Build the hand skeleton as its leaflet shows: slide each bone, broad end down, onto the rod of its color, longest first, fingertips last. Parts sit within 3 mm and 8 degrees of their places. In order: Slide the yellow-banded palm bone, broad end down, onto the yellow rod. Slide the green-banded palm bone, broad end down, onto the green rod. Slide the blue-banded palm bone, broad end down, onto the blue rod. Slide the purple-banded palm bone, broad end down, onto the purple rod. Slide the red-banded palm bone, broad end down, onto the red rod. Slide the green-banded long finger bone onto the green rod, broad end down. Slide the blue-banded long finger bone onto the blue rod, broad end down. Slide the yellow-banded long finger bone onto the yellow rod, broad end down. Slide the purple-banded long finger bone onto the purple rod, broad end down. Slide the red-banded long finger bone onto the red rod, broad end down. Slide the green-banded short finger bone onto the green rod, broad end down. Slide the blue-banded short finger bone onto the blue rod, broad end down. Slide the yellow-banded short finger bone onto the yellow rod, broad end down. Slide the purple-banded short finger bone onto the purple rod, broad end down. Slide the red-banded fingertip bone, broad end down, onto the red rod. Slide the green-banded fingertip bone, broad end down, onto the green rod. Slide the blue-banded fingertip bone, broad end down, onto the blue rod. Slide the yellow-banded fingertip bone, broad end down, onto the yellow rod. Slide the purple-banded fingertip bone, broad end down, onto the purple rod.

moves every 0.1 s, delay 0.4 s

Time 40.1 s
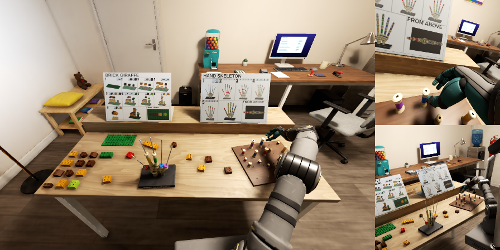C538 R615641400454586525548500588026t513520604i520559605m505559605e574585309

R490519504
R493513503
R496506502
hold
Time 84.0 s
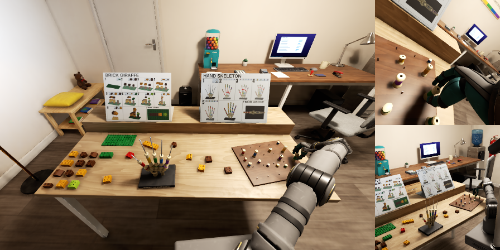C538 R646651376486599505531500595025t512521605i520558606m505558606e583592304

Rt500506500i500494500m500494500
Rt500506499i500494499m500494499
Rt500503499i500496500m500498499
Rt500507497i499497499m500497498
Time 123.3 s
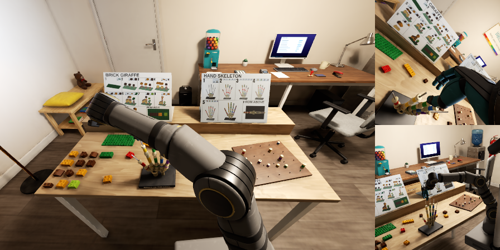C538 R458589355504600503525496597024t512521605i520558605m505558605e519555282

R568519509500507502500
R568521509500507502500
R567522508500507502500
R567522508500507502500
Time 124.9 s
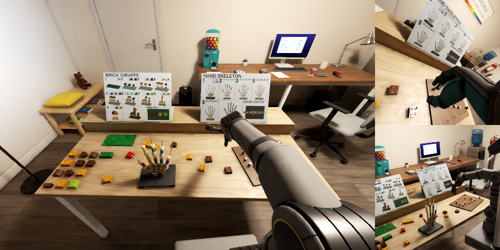C538 R549614366496600506554497584024t512521605i520558605m505558605e538550263

R566524508501507501500
R567524508501507502500
R567524508501507502500
R567523508501507501500
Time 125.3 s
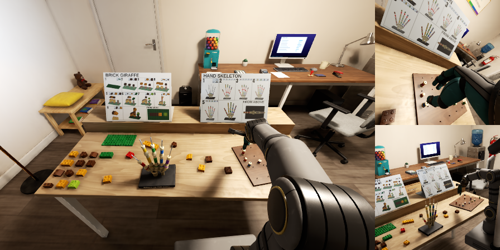C538 R571622368494600507561498579024t512521605i520558605m505558605e540551271

R565523508501506501500
R564524508501506501500
R562525509501505501500
R554525508501505501500
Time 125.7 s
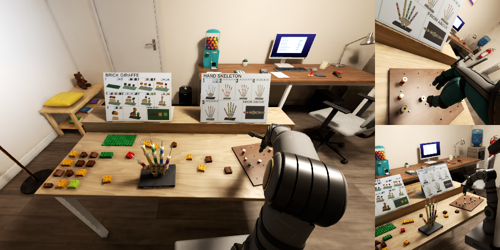C538 R594630370492599508567499574024t512521605i520558605m505558605e545554284

R544523508
R528519506501502501500
R516514505501501500500
R506508503501501500500
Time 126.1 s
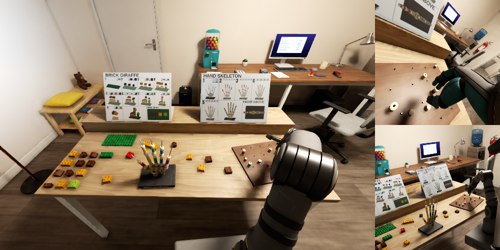C538 R619640373491599509573500568024t512521605i520558605m505558605e559563296

hold
hold
hold
hold
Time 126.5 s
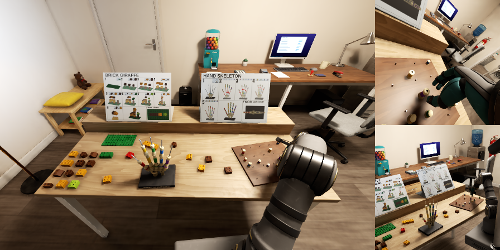C538 R628646375490599510574500567024t512521605i520558605m505558605e564568299

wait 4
R499500500
hold
hold
hold
R498507502
R496515503
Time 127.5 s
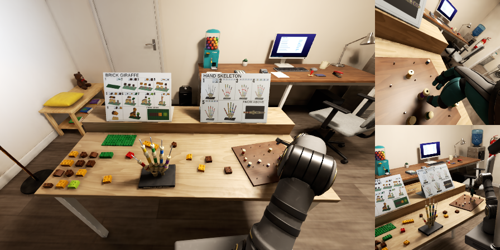C538 R629647375491599511575500566024t512521605i520558605m505558605e565568300

R494521505
R494520504
R496513503
hold
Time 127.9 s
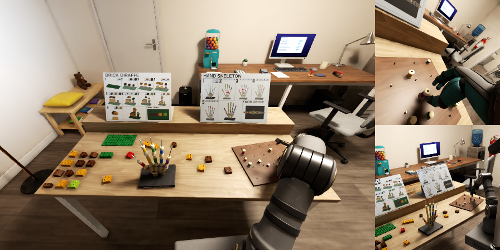C538 R628648375491599511575500566024t512521605i520558605m505558605e565568300

hold
Rt500503500i500497500m500497500
Rt500506500i500495500m500495500
Ri500495500m500495500
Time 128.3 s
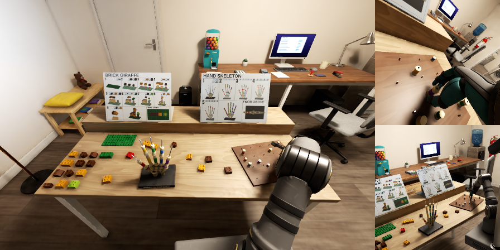C538 R627654376491599511575500566024t512521605i520558605m505558605e565570302

Rt500505500i500494500m500495500
Rt500505500i500495500m500495500
Rt500505500i500494500m500495500
Rt500505500i500494500m500495500
Rt500501500i500494500m500499500
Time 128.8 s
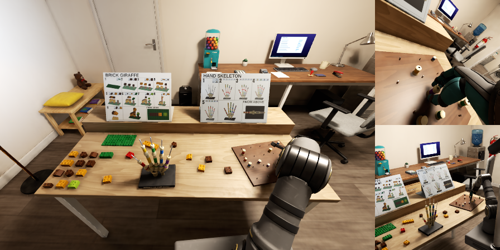C538 R626654376491599511575500566015t512526605i520554605m505554605e566571302

Rt501504499i500498499m500498499
Rt501507497i499498498m500497498
Rt501507498i499500499m500498499
Rt500505498i499499499
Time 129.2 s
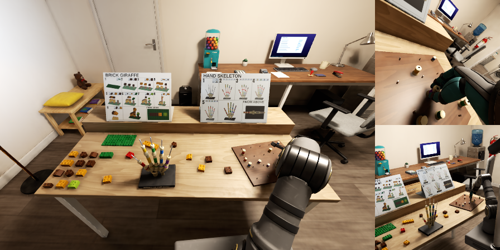C538 R627654376491599511575500566007t512529605i520548606m505549606e566571302

Rt500504499
hold
hold
R500493501
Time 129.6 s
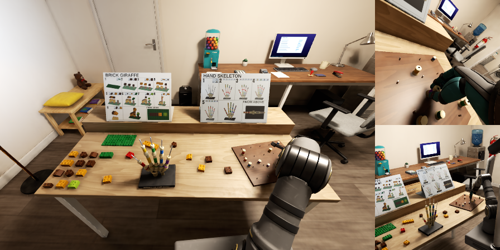C538 R626654376491599511575500566005t513531604i520548605m505549605e566571302

R498485500
R489475499
R477471496500499501500
R461469494500498502500
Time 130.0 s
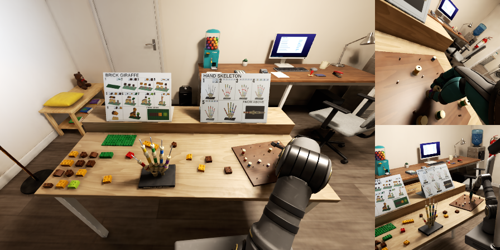C538 R626654376491599511575500566006t513530605i520548605m505549605e565571302

R448470492500497503500m500497499
R439472491500497503500t500505498i500497499
R436474490500497503500
R435476489500497503500
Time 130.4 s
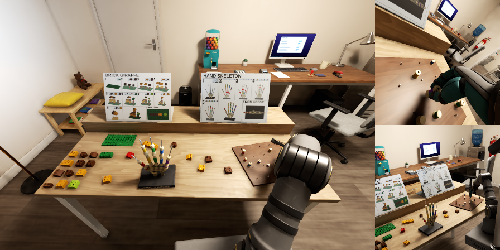C538 R623648376491599511575500567006t513530605i520548605m505549606e562567300

R435477489500496504500
R435477489500496504500
R435477490500496504500
R435477490500496504500
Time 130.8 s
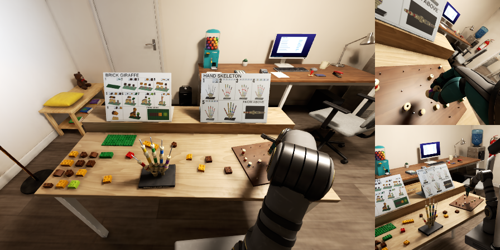C538 R602637373487599511572501569005t513531604i521548605m505549606e548556289

R435478490500496504500
R435477490500496504500
R435477490500496504500
R435477490500496504500
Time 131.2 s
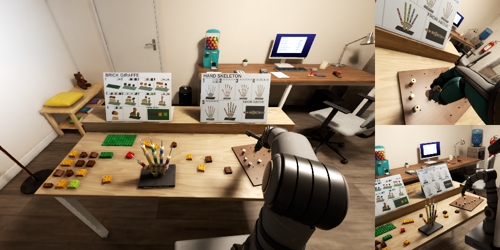C538 R580629370483598511569504572005t513531604i521548605m505549606e541551276

R435478490500496504500
R435477490500496504500
R436477490500496504500
R436477490500496504500
